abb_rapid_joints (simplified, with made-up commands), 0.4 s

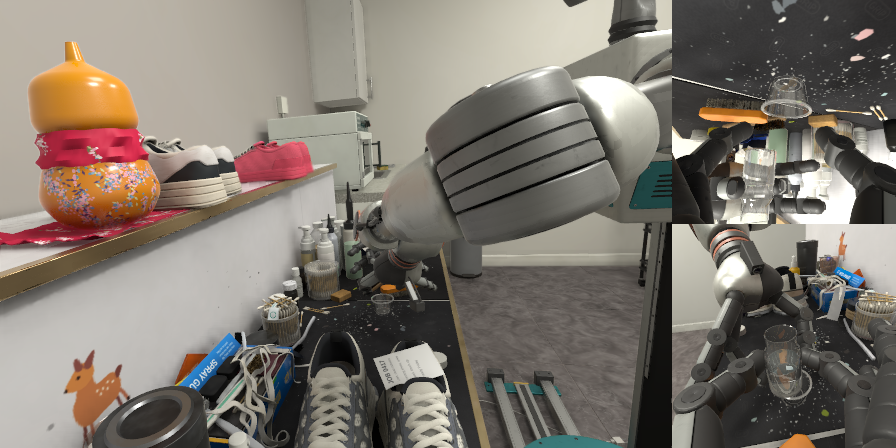R joints 59 47 -83 114 141 -17 10, 494 -6 104, 10 98 -17, 100 -10 0, 24, tips 0 -22 144, 23 78 145, 0 19 146, -23 77 145. L joints 82 43 -108 112 -116 26 106, 497 43 60, 31 -65 -69, 90 44 0, 55, tips 0 37 145, 23 -103 129, 0 -36 147, -23 -102 130. Torso joints 631. Camera 428 777 373, 21 -95 -22, -98 -20 -8
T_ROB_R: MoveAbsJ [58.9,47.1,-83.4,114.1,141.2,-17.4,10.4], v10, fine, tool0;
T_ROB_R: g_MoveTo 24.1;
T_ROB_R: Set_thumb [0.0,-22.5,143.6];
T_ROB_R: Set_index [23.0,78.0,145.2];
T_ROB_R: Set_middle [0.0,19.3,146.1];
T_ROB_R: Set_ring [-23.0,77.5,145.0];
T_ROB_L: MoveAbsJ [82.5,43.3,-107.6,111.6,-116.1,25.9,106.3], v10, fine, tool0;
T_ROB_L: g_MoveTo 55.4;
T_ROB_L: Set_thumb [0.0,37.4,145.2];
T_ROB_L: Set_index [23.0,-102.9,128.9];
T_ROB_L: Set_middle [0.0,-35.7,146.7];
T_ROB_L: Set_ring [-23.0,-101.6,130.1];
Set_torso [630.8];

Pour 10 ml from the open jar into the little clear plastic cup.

T_ROB_R: g_MoveTo 9.6;
T_ROB_R: Set_thumb [0.0,7.8,128.2];
T_ROB_R: Set_index [23.0,77.7,145.3];
T_ROB_R: Set_middle [0.0,-26.1,116.9];
T_ROB_L: MoveAbsJ [78.9,41.6,-106.8,108.9,-118.9,24.9,106.5], v80, fine, tool0;
T_ROB_L: g_MoveTo 55.8;
T_ROB_L: Set_thumb [0.0,37.5,145.3];
T_ROB_L: Set_index [23.0,-102.6,128.2];
T_ROB_L: Set_middle [0.0,-36.1,146.8];
T_ROB_L: Set_ring [-23.0,-102.9,129.3];
